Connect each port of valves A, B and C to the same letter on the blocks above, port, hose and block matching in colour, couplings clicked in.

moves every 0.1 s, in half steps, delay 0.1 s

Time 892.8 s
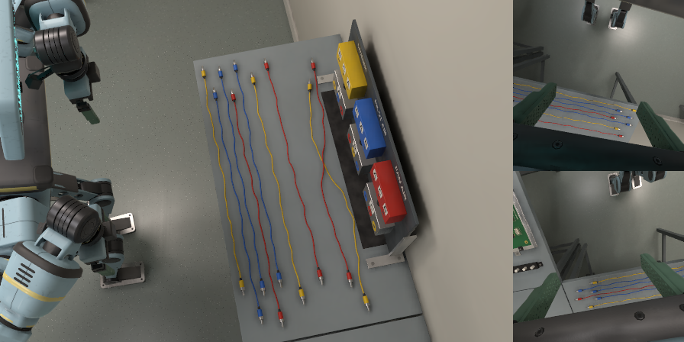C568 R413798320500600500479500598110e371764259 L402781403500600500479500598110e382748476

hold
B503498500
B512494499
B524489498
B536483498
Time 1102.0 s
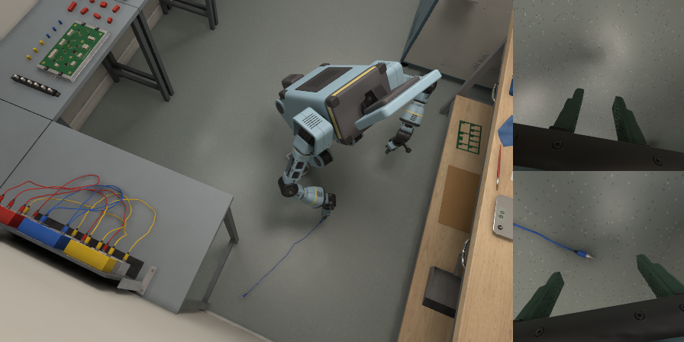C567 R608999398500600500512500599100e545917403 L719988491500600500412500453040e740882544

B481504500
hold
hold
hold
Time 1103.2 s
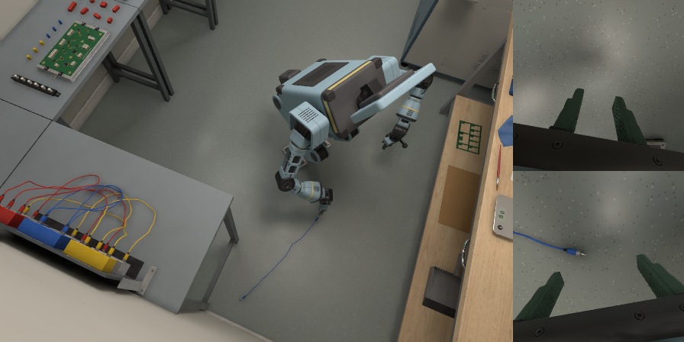C567 R605999404500600500511500599100e541917411 L716988497500600500412500453040e736882552

R496510495500478500500
R494514494500470500500
R493518493500464500500
R493518493500462500500
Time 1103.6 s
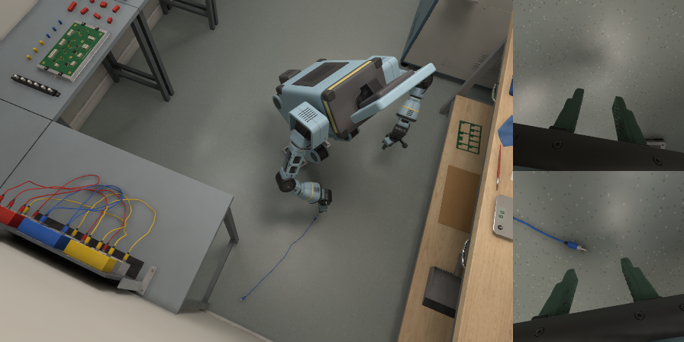C567 R604999403500600500493500600060e541916409 L716988497500600500412500453040e736882552

R493518493500462500500
R493518493500462500500
R494518491500462500500
R494516494500462500500
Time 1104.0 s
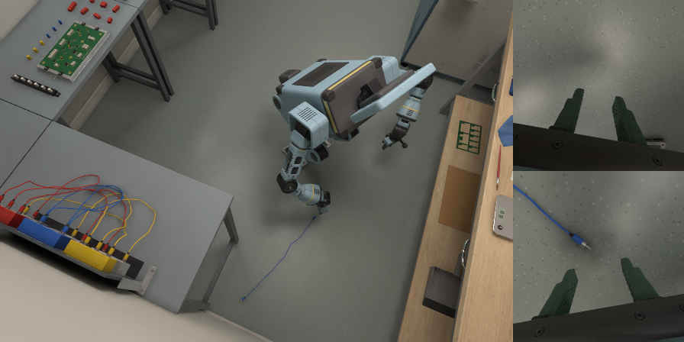C567 R602999402500600500465500594060e543915407 L716988497500600500412500453040e736882552

R494516494500464500500
R493518493500464500500
R493518493500462500500
R494518491500462500500
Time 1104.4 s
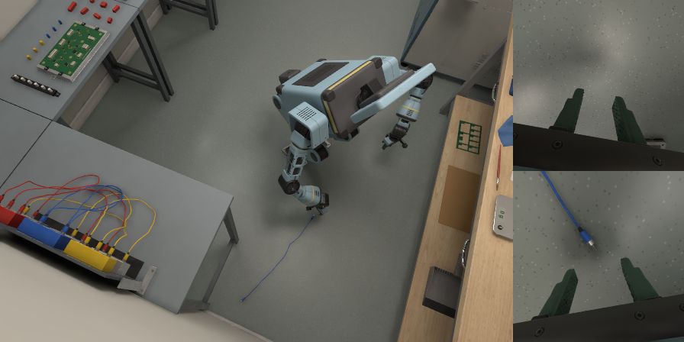C567 R601999400500600501440500580060e546915406 L716988497500600500412500453040e736882552

R491518492499464502500
R493516493499466502500
R496510495500474500500
R497506498500484500500
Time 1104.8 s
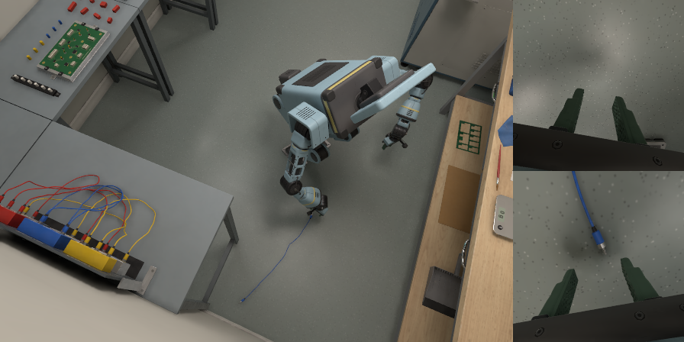C567 R600999398500600500421500561060e548915405 L716988497500600500412500453040e736882552

hold
R500502500500498500500
hold
hold
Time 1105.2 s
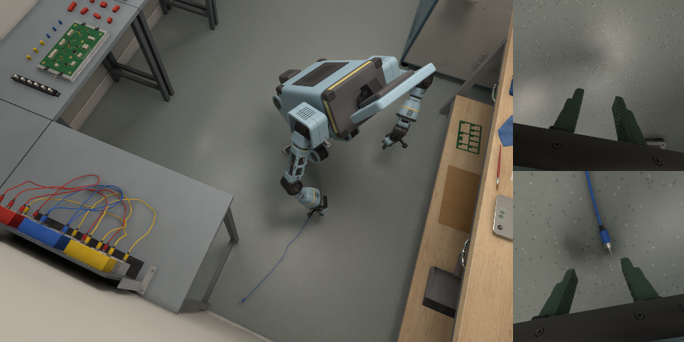C567 R599999398500600500418500557060e549915405 L716988497500600500412500453040e736882552

hold
hold
hold
R487500501500498500500
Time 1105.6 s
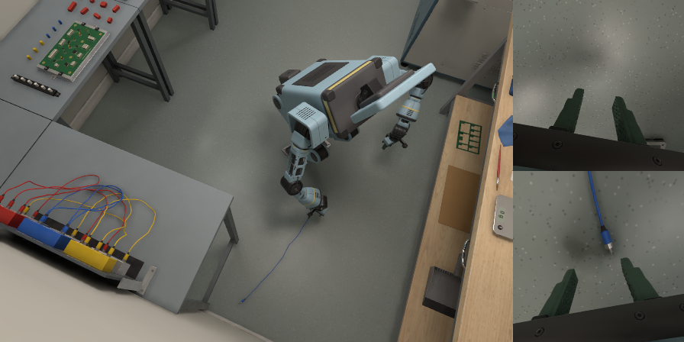C567 R599999398500600500418500557060e549915405 L716988497500600500412500453040e736882552

R470500502500494500500
R444500501500488500500e462482489
R428500503501486498500e453478488
R438500503501488498500
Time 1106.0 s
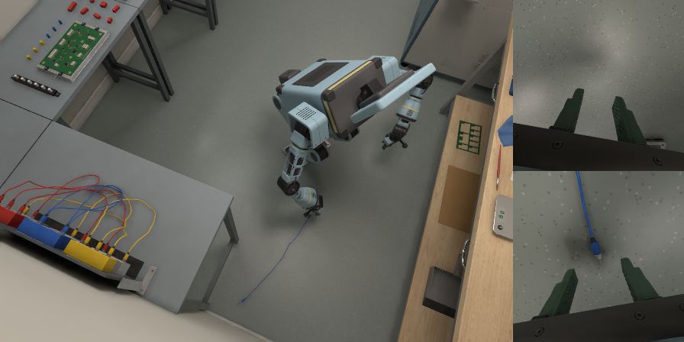C567 R591999399500600500415500552060e545913404 L716989497500600500412500453040e736882552

R460500502500492500500
R481500500500496500500
R494500501
hold
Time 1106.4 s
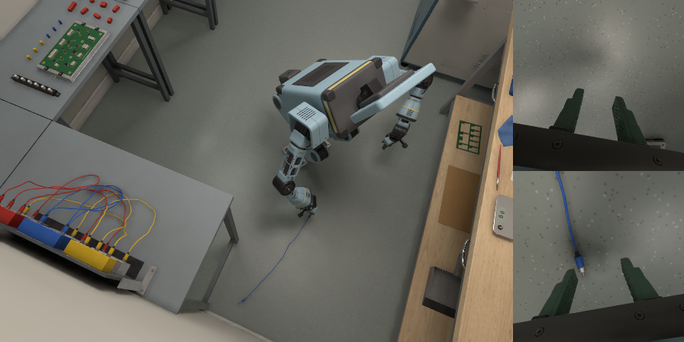C567 R583999399501600501412500548060e538910403 L716988497500600500412500453040e736882552

hold
R512516493499500502485
R524532485
R533542483
R529544481
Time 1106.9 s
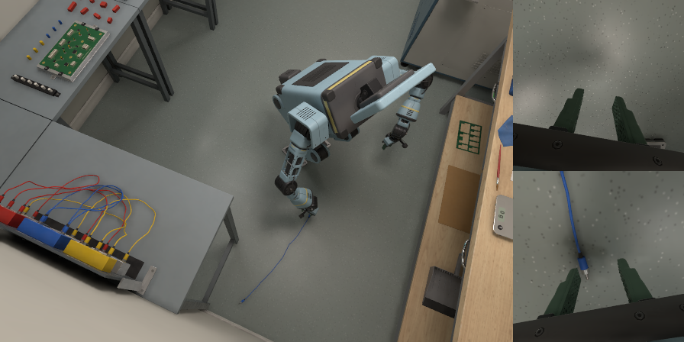C567 R586999398500600500412500548045e543913404 L716988497500600500412500453040e736882552

R519538489
R507526497
R500514500
hold
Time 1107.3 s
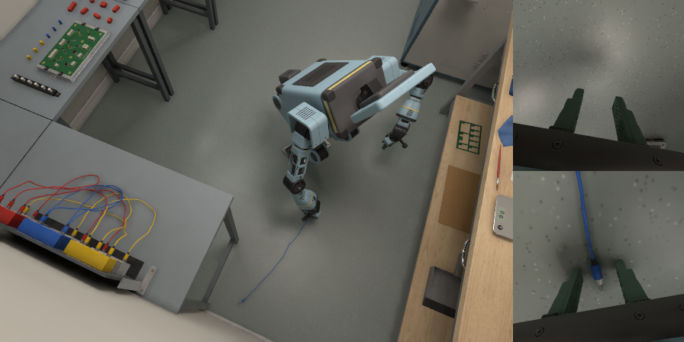C567 R590999395500600500412500548045e553918407 L716988497500600500412500453040e736882552

hold
R500500500498500499460
R500500500498500499460
R500500500500500500463
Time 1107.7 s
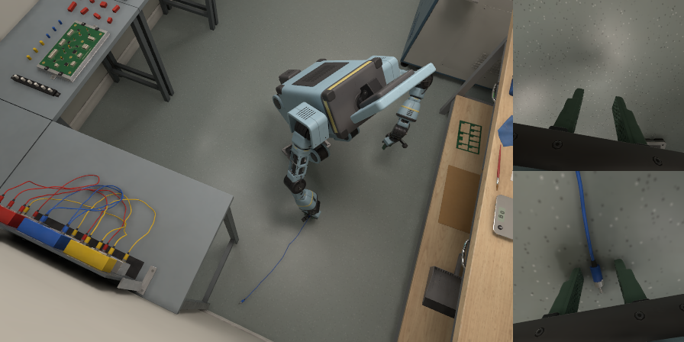C567 R590999395500600500412500548037e554918408 L716988497500600500412500453040e736882552

hold
R500500500
hold
hold
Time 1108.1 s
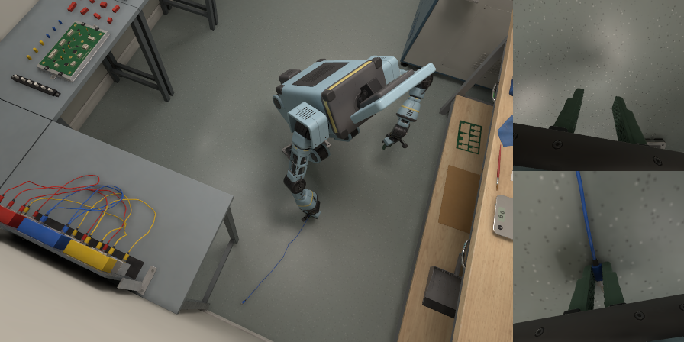C567 R590999395500600500412500548012e554918408 L716988497500600500412500453040e736882552

hold
hold
R500492500
R500480500
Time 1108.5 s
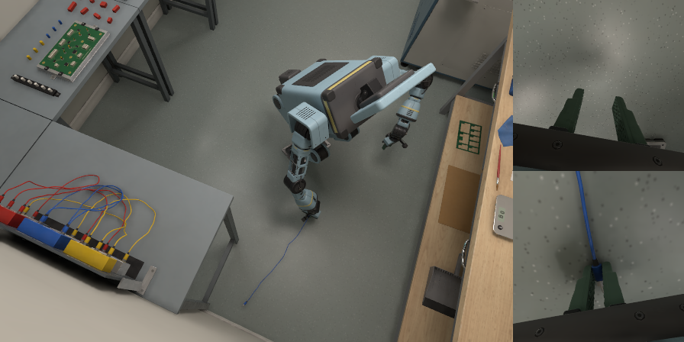C567 R590999395500600500412500548012e554918408 L716988497500600500412500453040e736882552

R500460500
R505444503
R512430510
R522420517
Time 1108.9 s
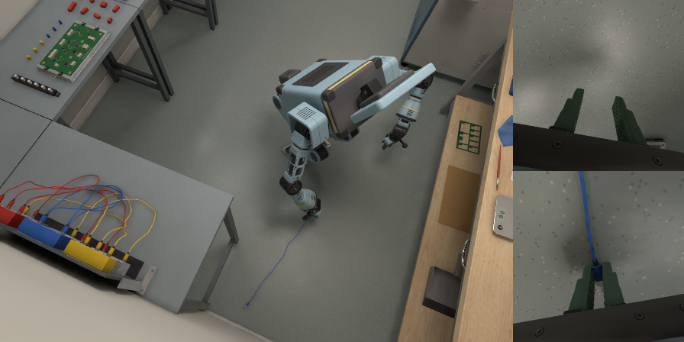C567 R590999396500600499412500548012e547914404 L716988497500600500412500453040e736882552

R531412523
R534408525e475466472
R535406528
R536406529
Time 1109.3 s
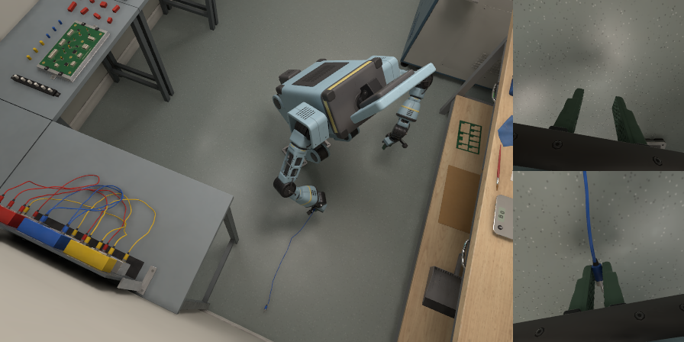C567 R596999400500600499412501548012e539907398 L716988497500600500412500453040e736882552

R537408527
R531416525
R523438520
R516462513
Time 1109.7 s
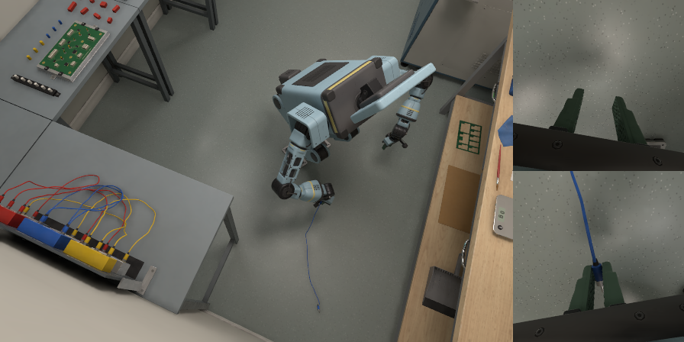C567 R603994406500600499412500548012e536902394 L716988497500600500412500453040e736882552

R508482505
hold
hold
hold
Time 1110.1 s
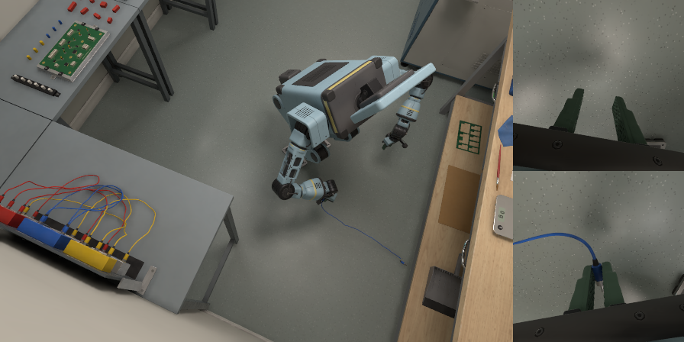C567 R605988407500600500412500548012e536901393 L716988497500600500412500453040e736882552

hold
hold
hold
hold
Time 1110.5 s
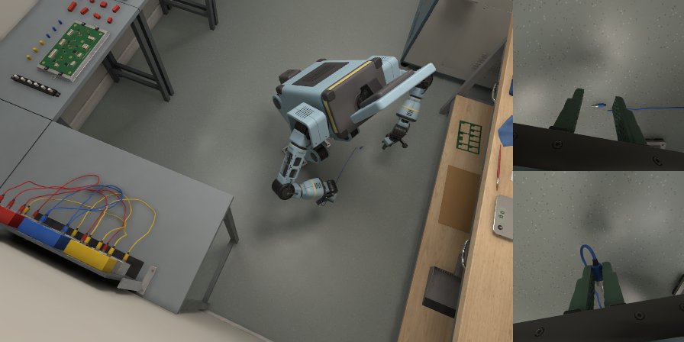C567 R605988407500600500412500548012e537901393 L716988497500600500412500453040e736882552

R500496500 L500496500
R500490500e499492502 L500490500e497494505
R500482500e497486508 L500482500e493486507
R500476500e496480509 L502476501e493480507
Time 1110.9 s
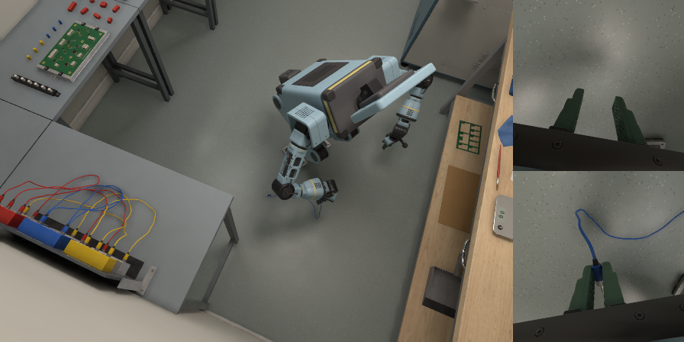C567 R605987407500600500412500548012e536900393 L716987497500600500412500453040e736881552

R500470500e496474509 L500470500e493474507
R500462500e496468509 L500464500e493468507
R502456501e495462511 L500456500e493462507
R503450499e495458511 L501450498e492458509
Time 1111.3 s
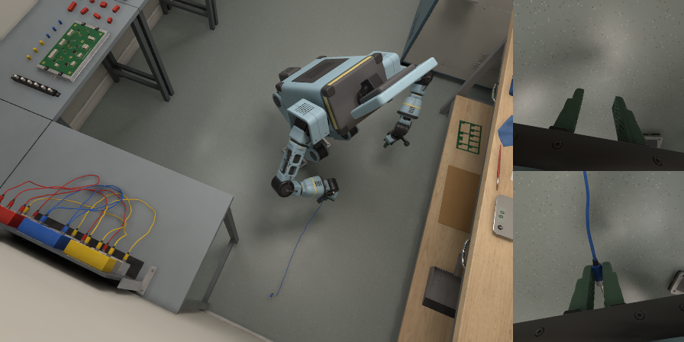C567 R605981407500600499412500548012e535895396 L716981497500600500412500453040e734876554

R501446498e493454510 L501446498498500499500e492454509
R500450500e496454509 L500450500e491456506
R500454500498500499500e498456511 L501454498e492458504
R500458500e498456511 L501458498e492460502
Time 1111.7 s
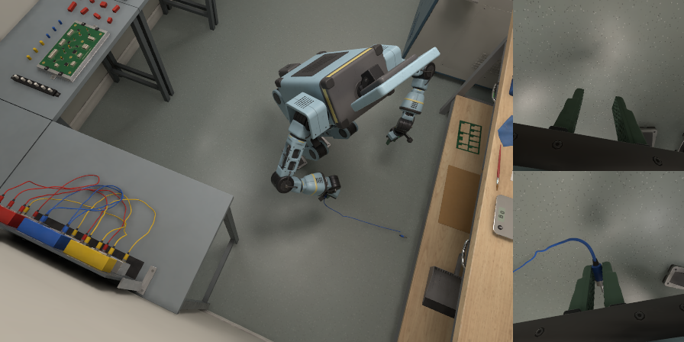C567 R606969407500600500412500548012e535885398 L717969497501600500412500453040e732866556

R501460498e501456510 L500460500e492460502
R501458498e501456510 L500460500e491460503
R500458500e501456510 L500458500e491460503
R498460499e501456510 L500460500e492460502
